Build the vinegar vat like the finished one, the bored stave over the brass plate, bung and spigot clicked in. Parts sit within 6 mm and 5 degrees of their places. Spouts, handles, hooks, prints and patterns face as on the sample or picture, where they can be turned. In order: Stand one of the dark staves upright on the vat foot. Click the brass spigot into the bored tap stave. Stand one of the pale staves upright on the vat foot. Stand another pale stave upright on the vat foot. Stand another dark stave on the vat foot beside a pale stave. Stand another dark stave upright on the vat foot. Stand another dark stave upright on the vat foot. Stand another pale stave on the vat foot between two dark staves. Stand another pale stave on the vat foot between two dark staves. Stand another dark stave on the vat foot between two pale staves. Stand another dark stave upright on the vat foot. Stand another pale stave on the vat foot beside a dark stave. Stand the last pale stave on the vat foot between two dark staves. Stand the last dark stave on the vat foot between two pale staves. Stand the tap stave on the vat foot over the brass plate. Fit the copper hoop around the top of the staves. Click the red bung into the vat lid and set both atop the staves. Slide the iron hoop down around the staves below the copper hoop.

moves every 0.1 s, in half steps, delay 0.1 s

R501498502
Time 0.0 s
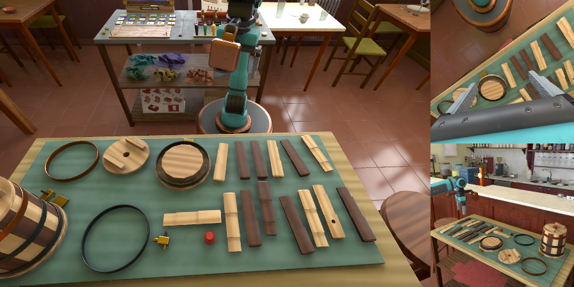C550 R517586396500600500595500468110

E501510
E503535
E506569
E508602
E510621
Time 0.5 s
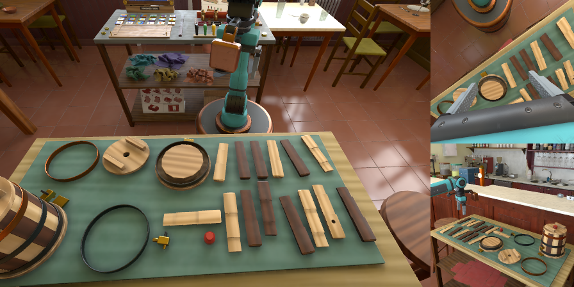C550 R517586396500600500595500468110

E510621
E508602
E505567
hold
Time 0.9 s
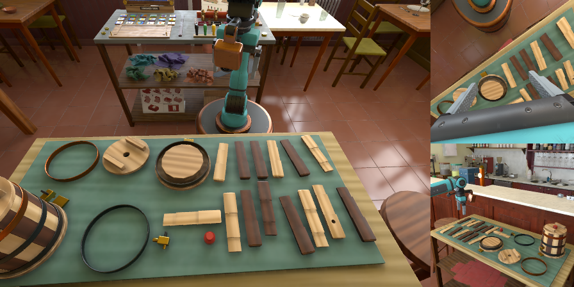C550 R517586396500600500595500468110

hold
hold
hold
hold
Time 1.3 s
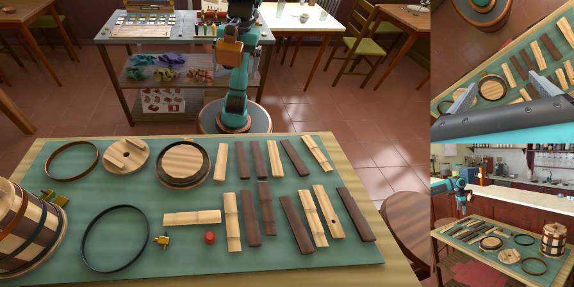C550 R517586396500600500595500468110

hold
R490484495496498501500
R478470484492494501500
R460448469488490502500
R443430455484486501500
R430412442478482503500
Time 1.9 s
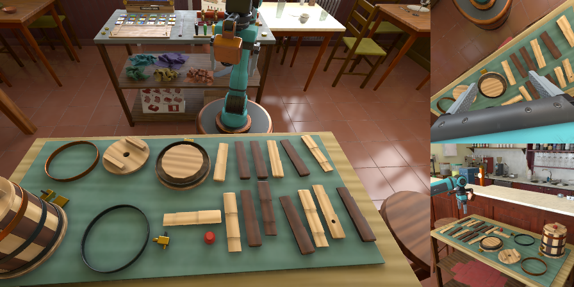C550 R515583394500600497596499470110

R419398436474480503500
R414390432472478505500
R410386431472478504500
R410386429473478506500
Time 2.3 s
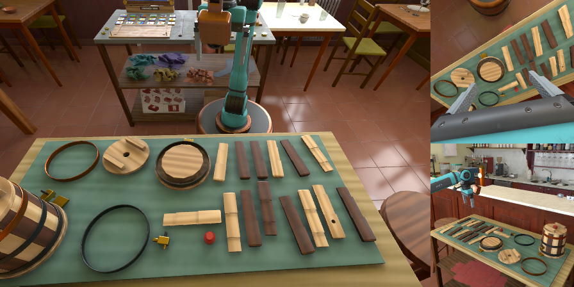C550 R504569385499599486598498480110

R408386429472478505500
R409386430470478504500
R412386431470478505500
R418394437472480504500
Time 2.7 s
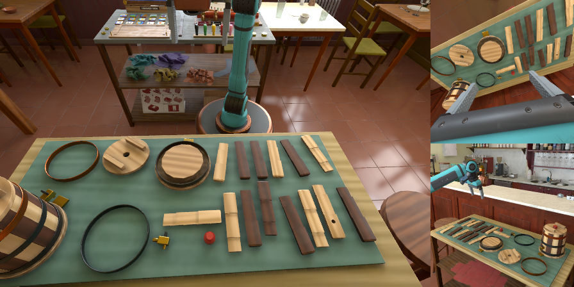C550 R490552374500596472600498492110

R429406444476482503500
R443426455482486502500
R458444468486490502500
R476464480
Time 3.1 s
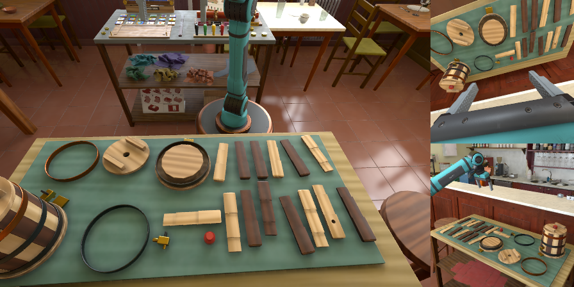C550 R479538364502592460600499502110

hold
hold
hold
hold
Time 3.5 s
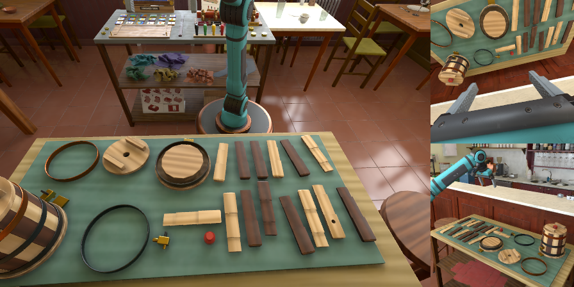C550 R476534362502590457600500504110

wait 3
R502496504
hold
hold
R504496504 B501498500
B504490500
B508479500
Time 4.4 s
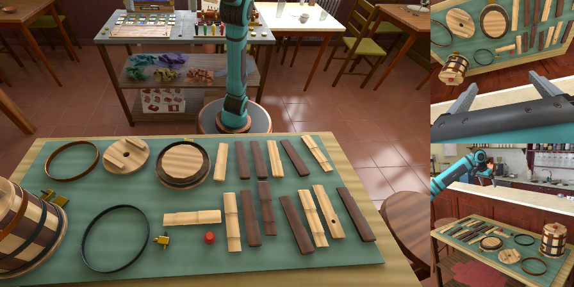C550 R475533362502590457600500504110

B513467500
B517458500
B520449500
B522443500
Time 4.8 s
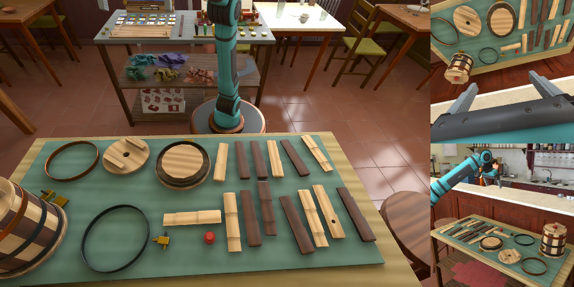C550 R461533361502590457600500504110

B524437500
B526434500
B526433500
R500498502 B525435500
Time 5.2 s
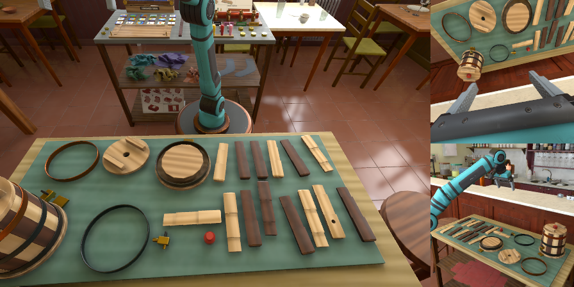C550 R433533360502590457600500504110

B524439500
B522444500
B519451500
B516460500
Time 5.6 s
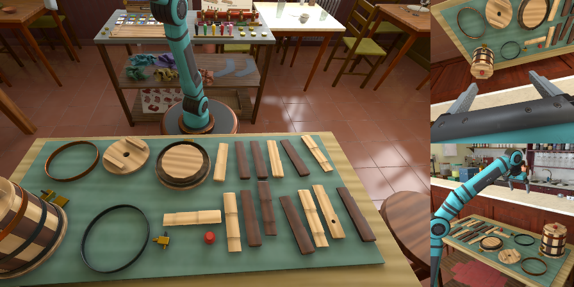C550 R407533358502590457600500504110

B512471500
B508482500
hold
hold
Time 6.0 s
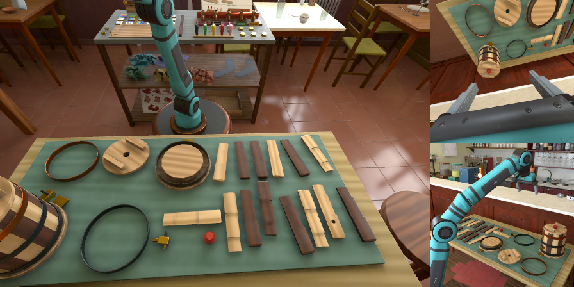C550 R396533357502590457600499504110

hold
hold
hold
hold
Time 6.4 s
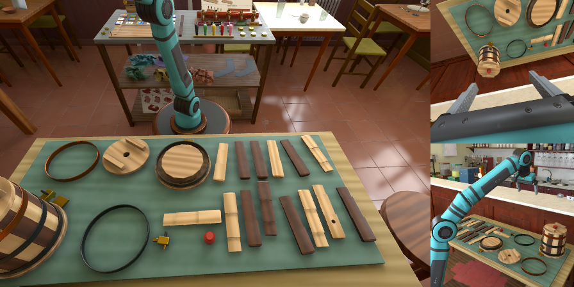C550 R396533357502590457600500504110

hold
R522510505498502500500
R544524508496502502500
R572542513492504502500
R593554515488506504460
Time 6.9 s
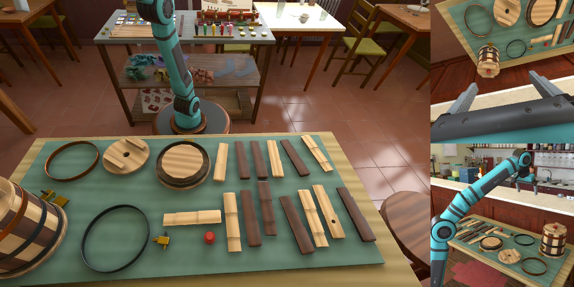C550 R396534357502590456600499504110

R609568518486506506460
R620578519482508506460
R626582522480508506461
R626586525476510506500
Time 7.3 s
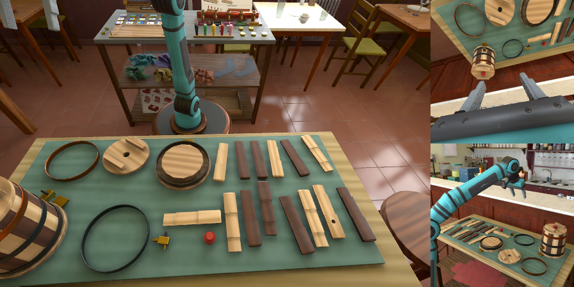C550 R412544359499587451600502501069

R626586525474510506500
R627588525472510505500
R627588525472508505500
R626590525470508506500
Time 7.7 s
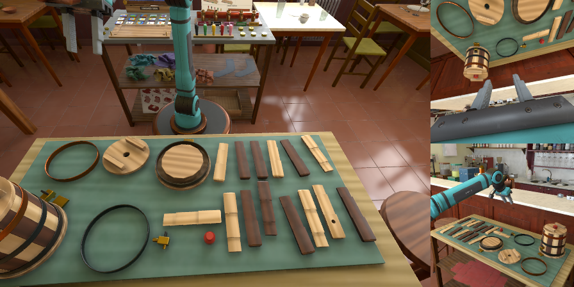C550 R431557362493580440600505495046

R624590526470506504500
R625590526470506504500
R625590526470504503500
R626590527470502503500
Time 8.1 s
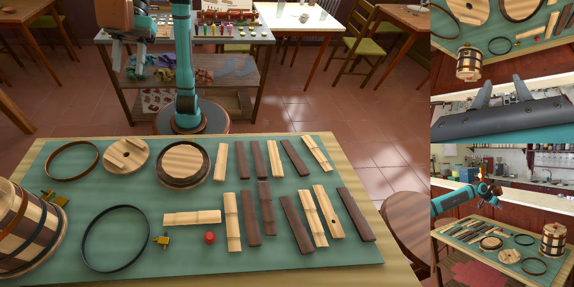C550 R449571366488570430599507489046

R624592528470500502500
R623592529470498500500
R623594528472496500500
R623594530472494500500
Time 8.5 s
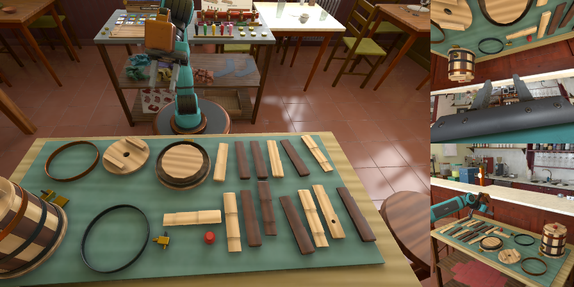C550 R468585369485558420599507487046

R625596529473490498500
R625598530475490497500
R623600529477488497500
R622600529477488496500
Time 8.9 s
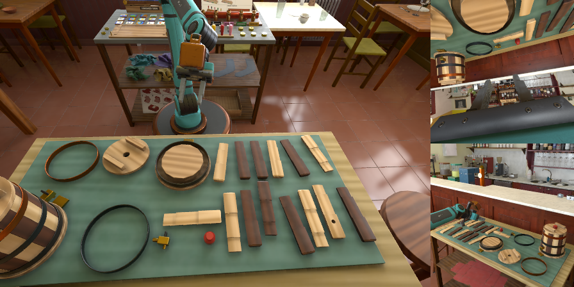C550 R486599373488546412599505489046

R619602528479486496500
R619604530480486496500
R618606529482484495500
R616608527484486497500
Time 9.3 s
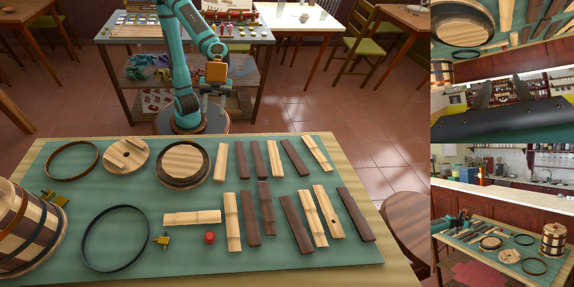C550 R504615377494536407600503494046

R609608526486486497500
R601606526488486496500
R586600523488488496500
R570592519490490496500
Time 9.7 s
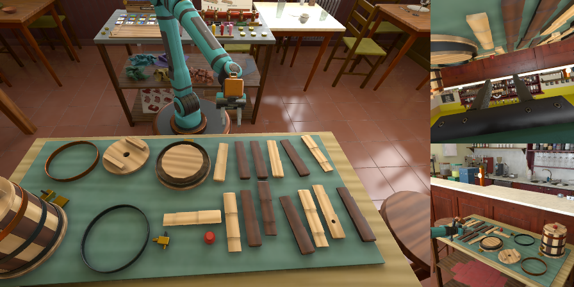C550 R520631381501528404600501501046

R548578513
R526564507
R512544505
R502530502
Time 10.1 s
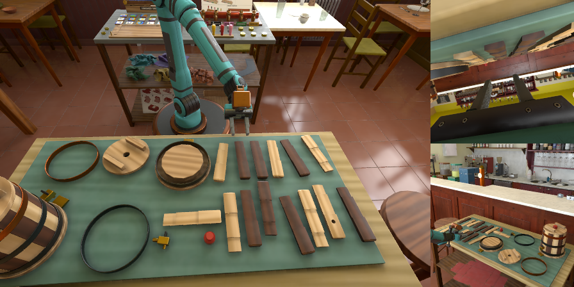C550 R529644383505524403600500505046

hold
R498506502
hold
hold
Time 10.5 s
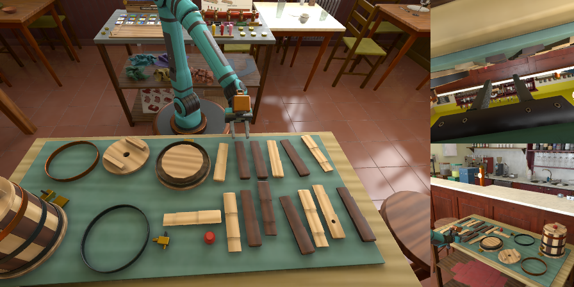C550 R530648383505524403600500505046

hold
R500498502
hold
hold
R498498502
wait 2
R498512502
R500526504
R500540504
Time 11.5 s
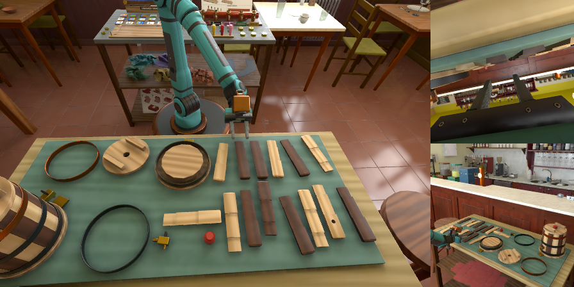C550 R529649383505524403600500505046

R500544504
R500540502
R500532502
R500522502
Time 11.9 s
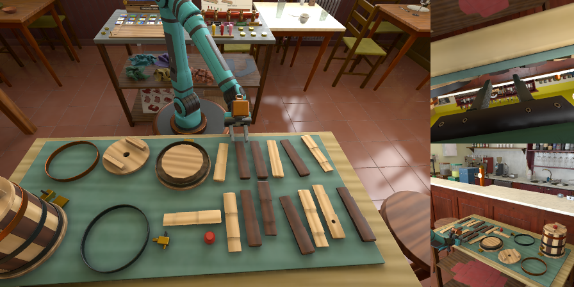C550 R529655383505524403600500505046

R498514502
R498506502
R498502502
hold
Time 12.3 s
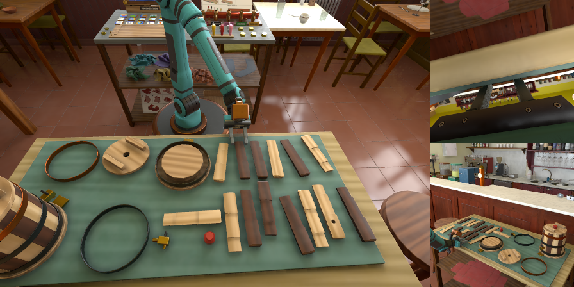C550 R529658383505524403600500505046

hold
R500498502500500500460
R500496502500500500460
R500496502500500500460
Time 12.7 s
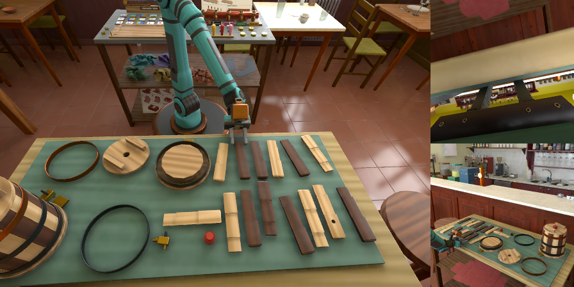C550 R529659383505524403600500505037

R498496502500500500490
R498492502500500500490
R498486502500500500490
R500472502
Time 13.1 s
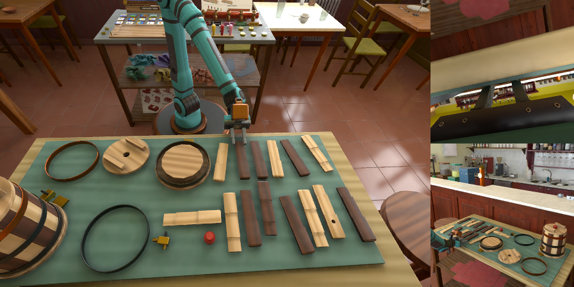C550 R529659383505524403600500505036

R500456502
R496442500502502500500
R488434495508506496500
R479428487514512493500
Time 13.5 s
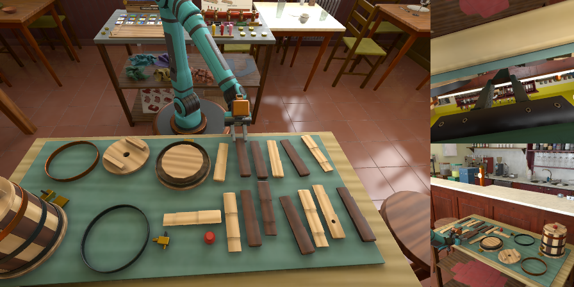C550 R529653383505525403600500505036

R469426481521518487500
R459424475526522483500
R450426470532526480500
R441426464535528479500
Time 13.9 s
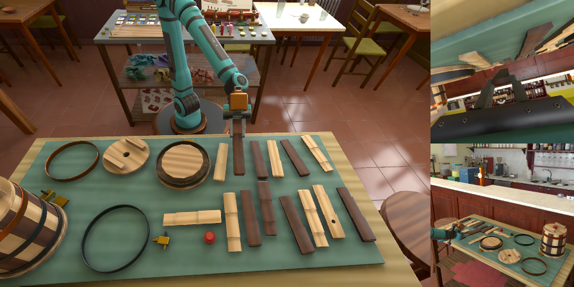C550 R526644380499534406600495497036

R435428460537528478500
R431430457538530476500
R425430457539530476500
R420432455540528474500
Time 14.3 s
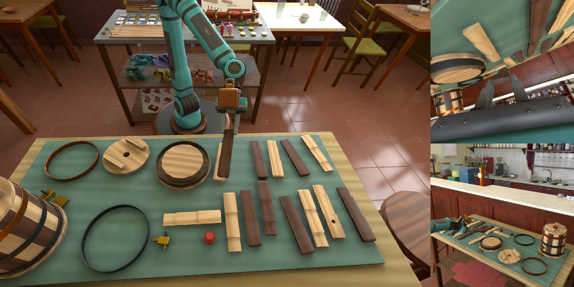C550 R516633374491552415597486481036

R416434453541526473500
R413436453540526473500
R409440452540526475500
R405442452541524475500
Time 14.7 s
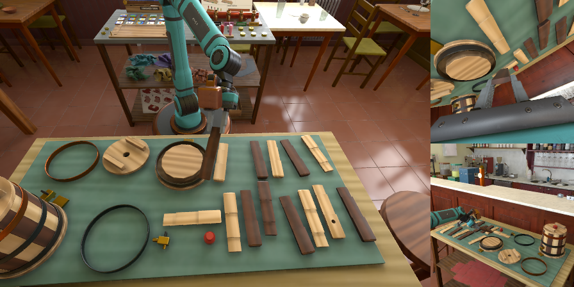C550 R502623366488572432590478461036

R403446452542524476500
R402450454543522475500
R402452455543522475500
R403456456543522475500
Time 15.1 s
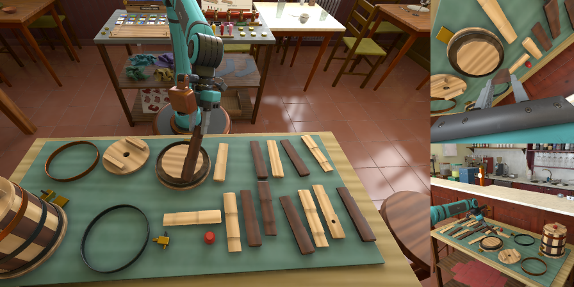C550 R488615359491587451581478446036

R403460456543520474500
R405464459544520476500
R408468462545520475500
R412472466545520475500
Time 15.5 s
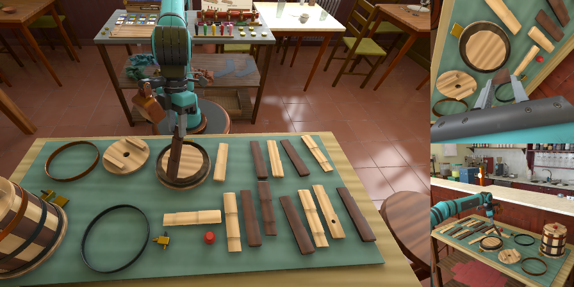C550 R473609352499596473572482433036

R418476468544518476500
R426482471545518476500
R433486476543516479500
R446494481539514481500
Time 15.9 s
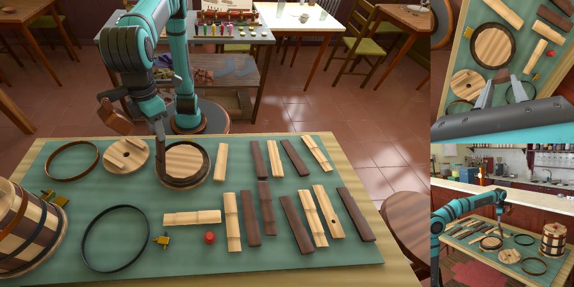C550 R461606347510599495563490423036

R457500487534512483500
R474508495525510486500
R489516502
R500520507
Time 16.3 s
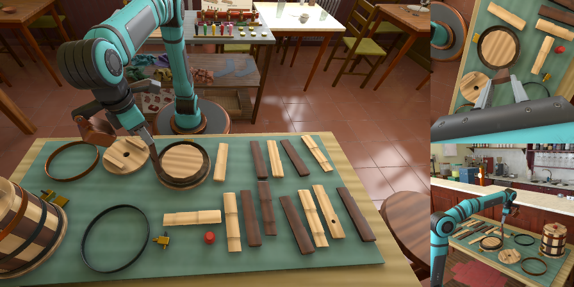C550 R455607344519597512557499418036

R504518508
R505514506
hold
hold
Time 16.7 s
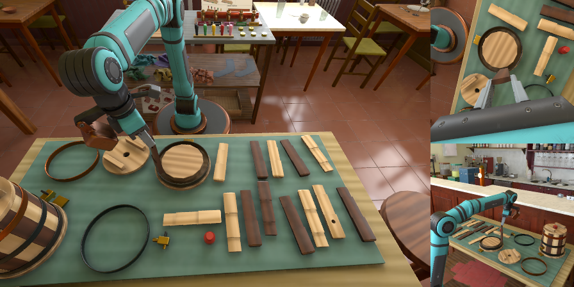C550 R456610345520597513556500417036

hold
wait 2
R501500503
R501502503502500501500
R501504506
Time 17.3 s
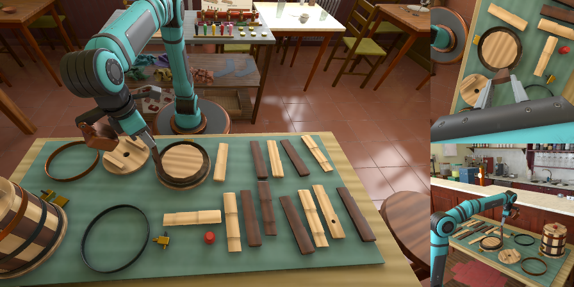C550 R456610345520597513556500417036

R501506506
R501508506
R501510503
R501512503
